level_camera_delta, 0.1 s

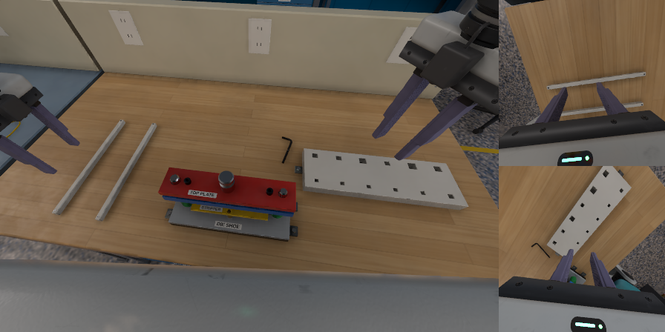R 250 253 222, 0 100 0, 39 0 -92, 42. L -449 362 276, 0 100 0, 14 0 99, 73. Camera 450, 0 83 56, 100 0 0

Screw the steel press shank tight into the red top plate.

done
